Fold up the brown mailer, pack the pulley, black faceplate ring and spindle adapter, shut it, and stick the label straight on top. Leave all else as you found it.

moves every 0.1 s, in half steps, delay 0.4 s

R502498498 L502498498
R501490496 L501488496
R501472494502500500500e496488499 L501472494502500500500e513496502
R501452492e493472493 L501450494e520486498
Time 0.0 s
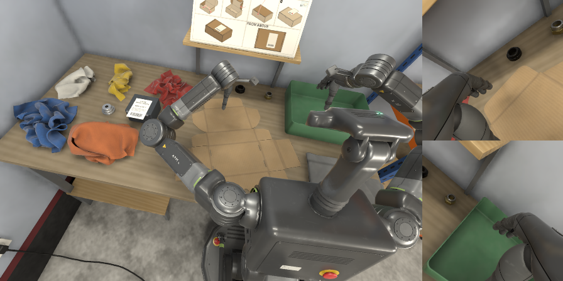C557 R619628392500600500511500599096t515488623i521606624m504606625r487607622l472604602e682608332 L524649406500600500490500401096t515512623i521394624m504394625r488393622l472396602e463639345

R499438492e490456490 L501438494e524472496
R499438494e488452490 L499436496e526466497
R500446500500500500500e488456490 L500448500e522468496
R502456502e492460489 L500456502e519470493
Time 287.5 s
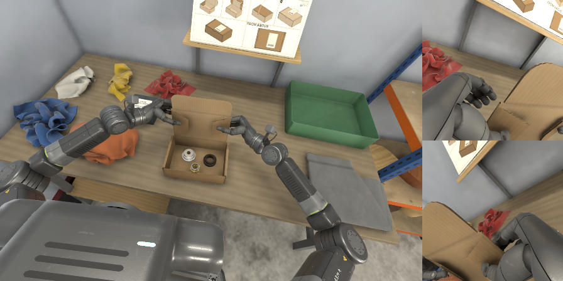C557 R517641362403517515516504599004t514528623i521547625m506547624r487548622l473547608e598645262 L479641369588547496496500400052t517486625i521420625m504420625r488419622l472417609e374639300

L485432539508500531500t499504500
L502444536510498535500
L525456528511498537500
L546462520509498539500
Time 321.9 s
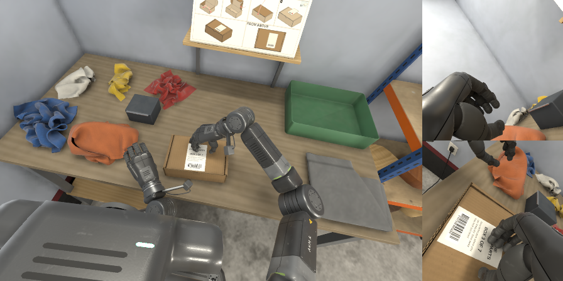C557 R503662345500600500402500518040t515520624i521574625m504574625r488574622l473576609e574638288 L449650335456546577523589460019t515470624i521436625m504437625r488436621l472434609e410688266

R463478529
R455498534
R473514521
R493518505
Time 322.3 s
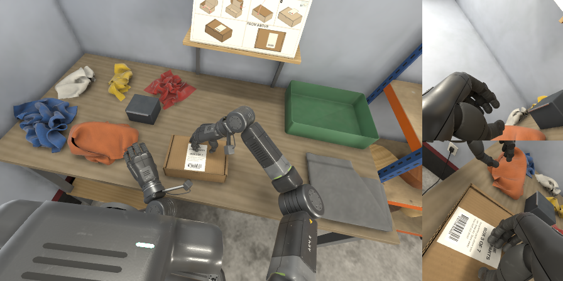C557 R503660345500600500402500518040t515520624i521574625m504574626r488574622l473576609e574638288 L449650335456546577523589460019t515470624i521436625m504437625r488436621l472434609e410688266

R502516498
R502510498
Rm501500500
hold
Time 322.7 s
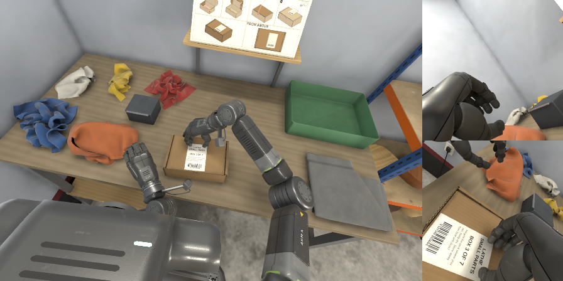C557 R497660351500600500402500517040t515520624i521574625m503574626r488574622l473576609e567636293 L449650335456546577523589460019t515470624i521436625m504437625r488436621l472434609e410688266

Rm501501500
hold
hold
R501484496t500493500i500506500m500507500r500506500l500506500
R503460495t500486500i500511500m500513500r500512500l500512500
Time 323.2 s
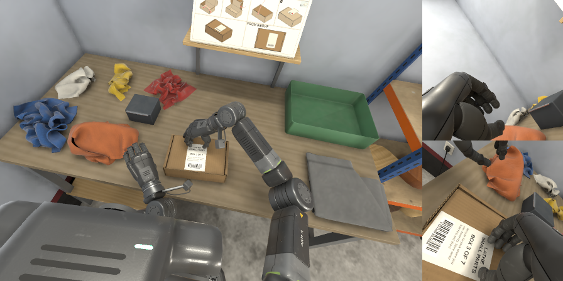C557 R497661351500600501402500518040t515519624i521574625m504574625r488574622l473576609e567637292 L449650335456546577523589460019t515470624i521436625m504437625r488436621l472434609e410688266

R515430493m500513500
R532416488t500493500m500506500
R558424482t500499500
R575440476
R587458474e558480471
